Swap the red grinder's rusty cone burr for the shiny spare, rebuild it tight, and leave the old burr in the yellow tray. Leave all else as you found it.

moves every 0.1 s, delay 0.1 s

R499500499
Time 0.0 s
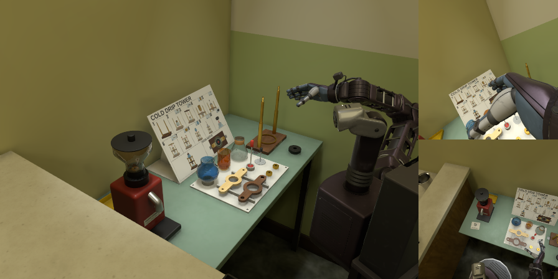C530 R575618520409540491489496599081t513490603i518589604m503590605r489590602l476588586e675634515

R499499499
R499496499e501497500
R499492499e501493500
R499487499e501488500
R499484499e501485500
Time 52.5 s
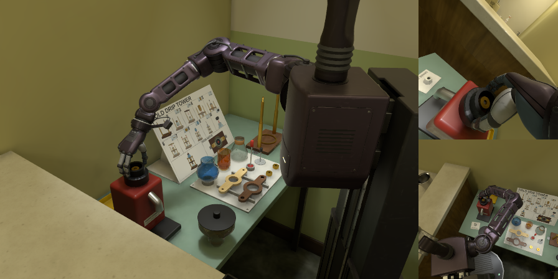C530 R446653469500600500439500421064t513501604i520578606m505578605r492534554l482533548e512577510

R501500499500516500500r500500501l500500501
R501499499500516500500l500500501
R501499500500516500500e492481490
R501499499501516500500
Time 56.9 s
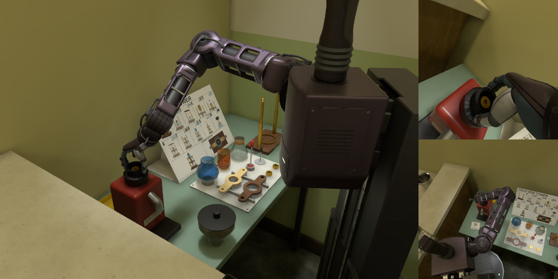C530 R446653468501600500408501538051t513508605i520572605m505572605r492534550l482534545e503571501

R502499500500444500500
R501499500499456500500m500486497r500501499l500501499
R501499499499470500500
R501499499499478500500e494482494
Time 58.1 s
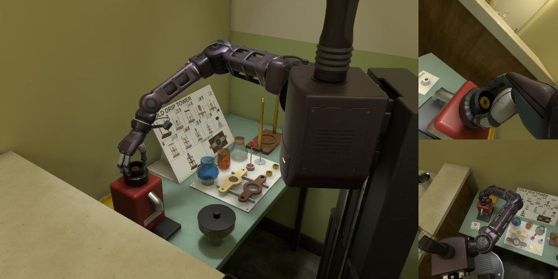C530 R446653469501600501442501419051t513508605i520571605m505571605r491536547l481535543e513579511

R501499499500445500500
R501499499500442500500e464513463
R501499498500449500500
R502499498500464500500e474500469
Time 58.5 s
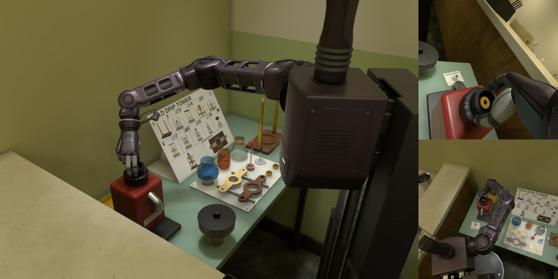C530 R445652469500600500510500401051t514508605i520571605m505571605r491536547l481535543e504589502

R502499498500477500500t499524496e481489476
R503500498500481500500e479478474
R501499499501486501500e482477476
Ri500491499
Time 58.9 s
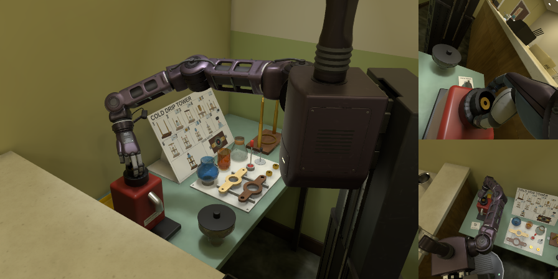C530 R446653469500600499542499409051t512506604i519570605m505570605r491536547l481535543e495585491

hold
hold
Rt500519498i499493500m500492499
R501499499501501500500t500506500i500497500m500497500
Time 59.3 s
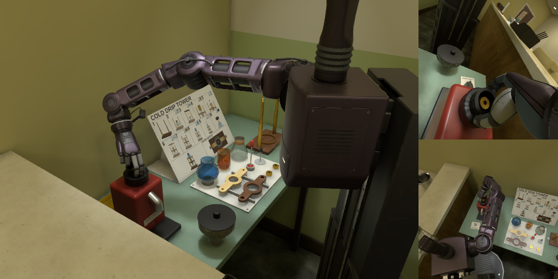C530 R446653469500600499545500411051t513507604i520571605m505571605r491536547l481535543e493582488

Rt500499500i500501500m500501500
R501499499501504500500t500497500i500503500m500503500e503503506
R501499499500515499500t500495500i500505500m500505500e513504518
R501500500500529500500t500494500i500506500m500506500r500500503l501498502e522503532
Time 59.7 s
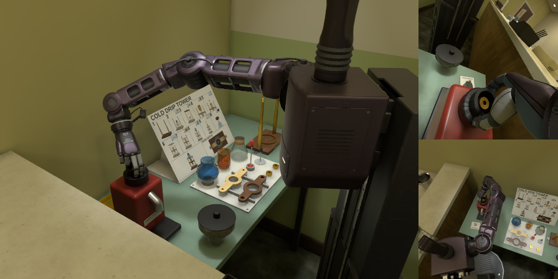C530 R445652468500600500541500409057t513504604i520573605m505573605r491536547l481535543e493582489

R502500500500543500500t500496500m500504500r500499503l500499502e533503543
R502499500501552500500t500499500r500498506l500498504
R501498499500557500500t500501500i499500500r500500503l500499503
R500498498500555501500t500502500r500500503
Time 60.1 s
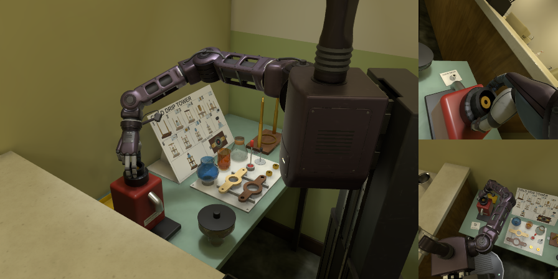C530 R446653469501600501482501402066t513499604i520578605m505578605r491534552l481533546e504583503

R501499498499542501500l501500501
R501499498499528501500r500500502l501500501
R501499499500520500500l501500501
R500499499500518500500l500500501
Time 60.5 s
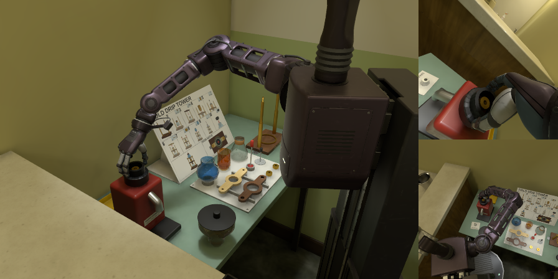C530 R446652469500600500435500424064t513501604i520578605m505578605r491534554l482533548e511576510

R500499499500517500500r500500501l500500502
R501500499500517500500e492475489
R502499499500517499500r500499501e494483492
R502499498500517499500e500494499
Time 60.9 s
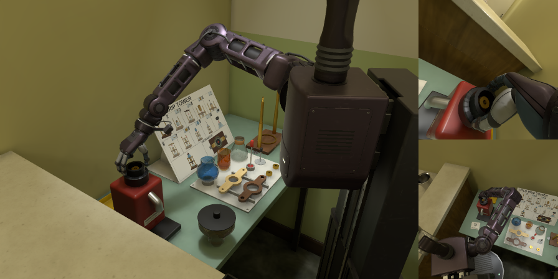C530 R446653469500600500419500441064t513501604i520578605m505578605r491534555l482533550e509567507

R501500498500517500500
R500500499500516501500
R500499500500516500500
R500499500500516500500
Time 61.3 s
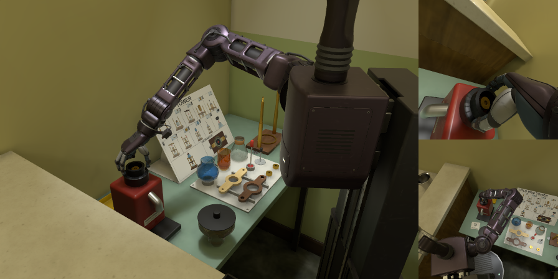C530 R446653468500600500408500461064t513501604i520578605m505578605r491534556l482533550e511568508

R501499499501517500500
R501500499501521500500
R501500499500535500500e499522501
R500500499500548500500
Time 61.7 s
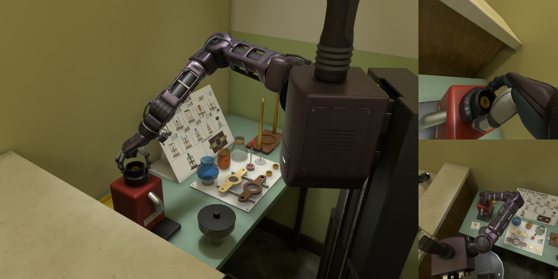C530 R446652469501600500401501486064t513501604i520578605m505578605r491534556l482533550e513574510

R500499499500557501500e479514482
R500499498501558501500e470505472
R501500498501557500500e464493464
R501500498500558499500
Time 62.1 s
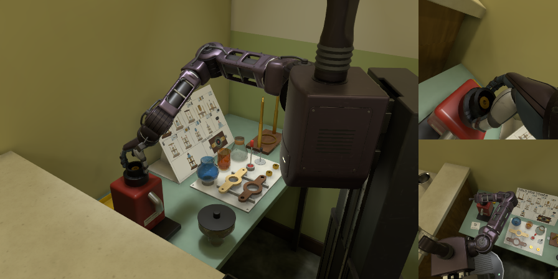C530 R446652469500600499419500558064t513501604i520578605m505578605r491534556l482533550e506580505

R500499499501558499500
R501499500501557499500e466467441
R500497500502558500500e473472442
R500497500501556500500e480485448
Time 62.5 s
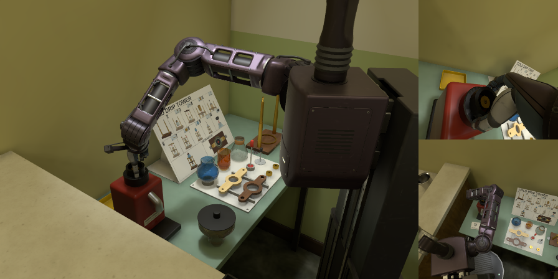C530 R446653469500600499483501599064t513501604i520578605m505578605r491534556l482533550e492572486

R500497499500548500500e486493458
R500498499500535500500e492497470
R501498499500519500500
R501499499
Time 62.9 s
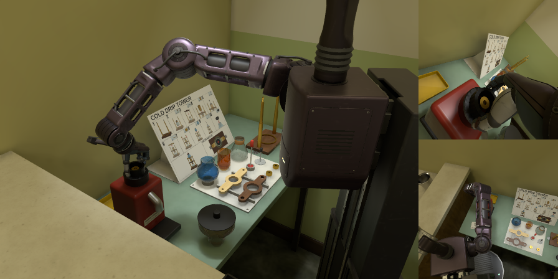C530 R446653469500600499542500591064t513501604i520578605m505578605r491534556l482533550e485568469

hold
hold
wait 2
Rt500506500i500495500m500495500
R501499499501499500500
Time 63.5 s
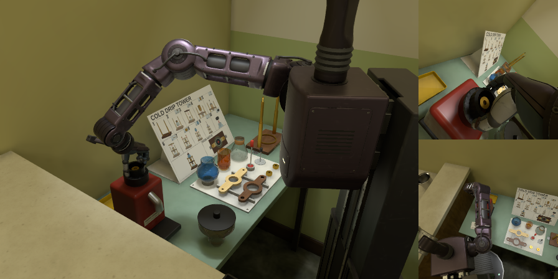C530 R445652469500600499544500590064t513501604i520578605m505578605r491534556l482533550e485568468

Rt500505500i500495500m500495500
R501499499500498500500t499505500i500495500m500495500
Rt499500500i500495500m500495500
R501499499500496501500t500505500i500498500m500498499
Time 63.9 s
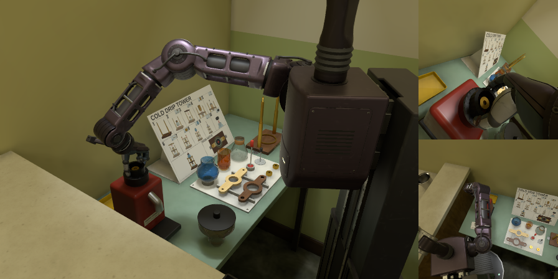C530 R445652469500600500543500590054t513506604i520572605m505572606r491534556l482533550e485568468

R501499499500485501500t500515499i500494500m500495499r500500498l500500498
R501499498500472500500t501524497i500490499m500491498l501500498
R501499499500458500500t501524497i499489499m500489498r500500497
R501499500500449500500t501524496i499487499m500487498l501501498e511485525
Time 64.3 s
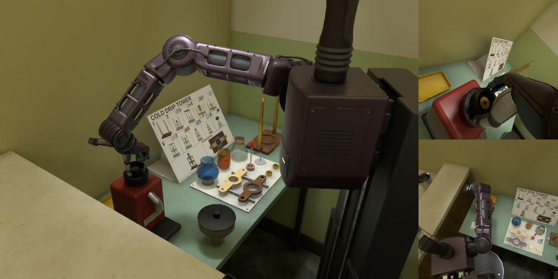C530 R445652469500600500524500597051t513507604i520571605m505572605r491534554l482533549e486565469

R502499500500443500500r500500498e516495541
R502499499500443500500t500525496m500488498r500500498l500500498e523509556
R501499499500443500500r500500498l500500498e529519561
R501499498499443500500e536526562
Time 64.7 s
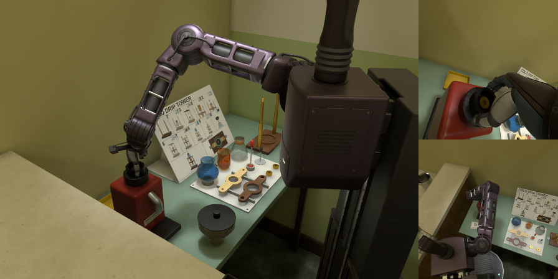C530 R446652469501600500452501588051t515508604i520571605m505571605r491534552l482534547e492563484

R501499498499442500500t499524496r500500498l500501498e541531558
R501499499499443501500e543531550
R501499500500443501500e538523538
R502500500500445500500t501524496r500501498l500501498
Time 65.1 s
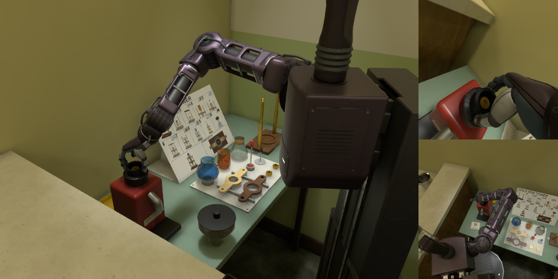C530 R445652468501600500404501528051t513508604i520571605m505572605r492534549l482534544e507573506

R501500499500456500500
R501499499499469501500
R501500499499477500500e495482494
R501500499500479500500r500501499
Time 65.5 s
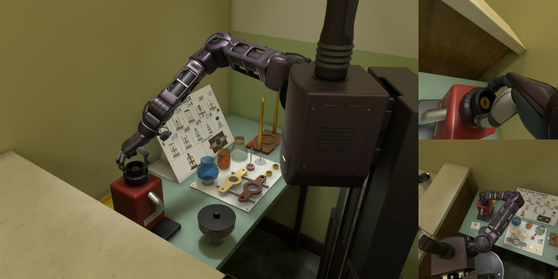C530 R446652468500600500405501467051t512508604i520571605m505572605r492534548l482535543e513573511

R500499500501480500500e493491493
R500499499501477500500
R501499499500473500500e511537513
R501499500499470500500
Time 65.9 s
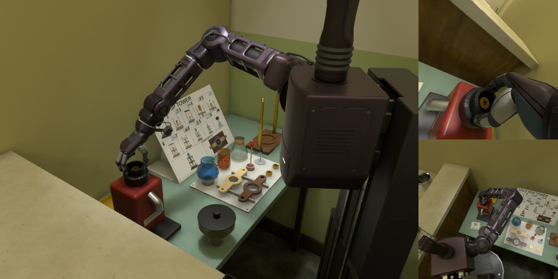C530 R445652469500600501419501442051t513508605i520571605m505571605r492535547l482535542e511570509

R501499500500469500500
R501499499500461500500
R501499498500451500500
R501499499500443500500e469517470
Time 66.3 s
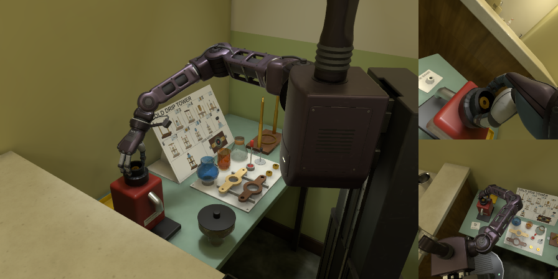C530 R446652469501600501451501413051t513508604i520571605m505571605r492535547l482535542e512583510

R501498499500443501500
R501497498500454501500
R501498498500469500500e478500472
R502499498501479500500e481486476
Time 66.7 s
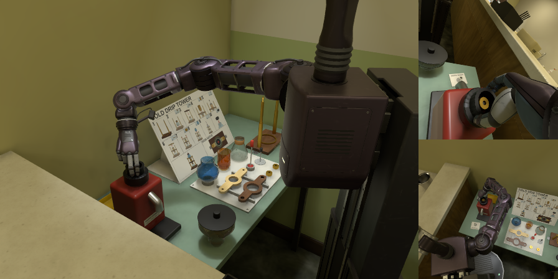C530 R445652469500600499521499402051t513508604i520571605m505571605r492535547l482535542e500589498

R502498498501483500500e479477474
R501497499501488500500e485479478
hold
R501498500
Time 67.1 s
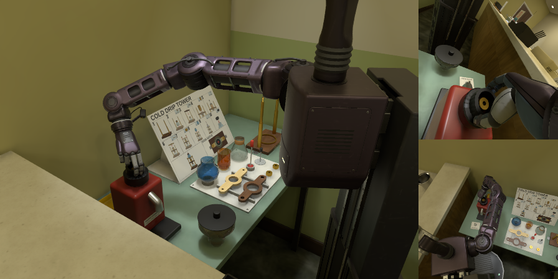C530 R445652468500600499544499410051t513507604i520570605m505571605r492535547l482535542e493583489

hold
Rt502525496r500501500
R501496500
R501488499501501500500
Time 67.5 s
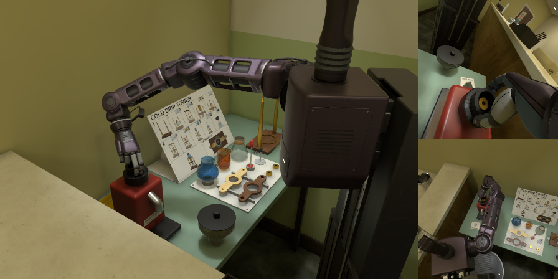C530 R445652468500600499545499411051t513507604i520570605m505571605r492535547l482535542e492582488

R502476500501503501500
R502463501501508501500
R505460508500512500500e519480526
R511473526500517500500e527493536
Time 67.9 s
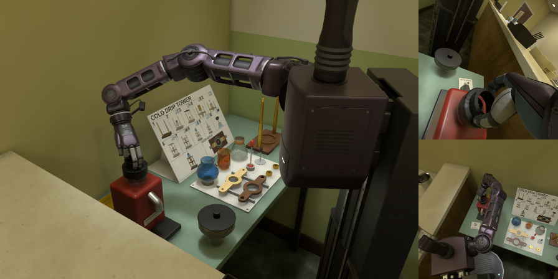C530 R445644469500600500541501409051t513507604i520570605m505571605r492536547l482535542e495576492

R518494544500521500500e534501541
R520513552500524500500
R520525551499525500500
R519534547500526500500
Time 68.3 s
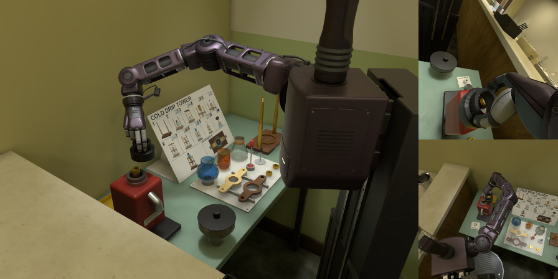C530 R451639484500600500515500401051t513507604i520570605m505571605r492536547l482535542e507574506

R518539543500527499500e532526522
R516545537501528500500e528530518
R513551530501528500500e523531511
R509556521501527500500e516532504
